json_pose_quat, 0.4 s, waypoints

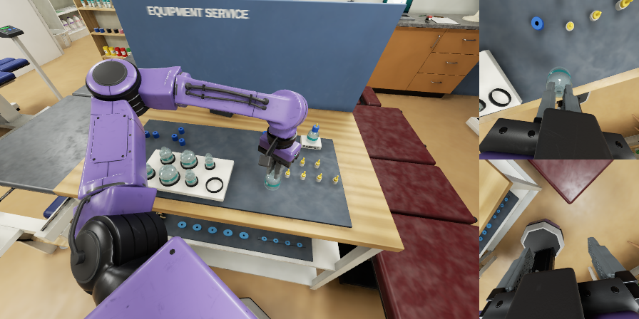R 401 -301 212, 0 0 -100, -8 -100 0, 94. L 443 205 132, 2 0 -100, 0 -100 0, 16. Base. Head 41 48. Camera 110 52 570, 51 44 -74, 65 -76 0
{"right": {"position": [0.401, -0.301, 0.212], "rotation": [0.001, 0.999, -0.038, -0.001], "gripper": 0.094}, "left": {"position": [0.443, 0.205, 0.132], "rotation": [0.002, 1.000, -0.002, 0.009], "gripper": 0.016}, "base": [0.000, 0.000, 0.000], "head": [0.712, 0.833]}

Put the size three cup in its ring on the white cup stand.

{"right": {"position": [0.401, -0.300, 0.212], "rotation": [0.002, 0.999, -0.038, -0.001]}, "left": {"position": [0.365, 0.316, 0.134], "rotation": [-0.001, 1.000, 0.016, 0.002], "gripper": 0.009}}
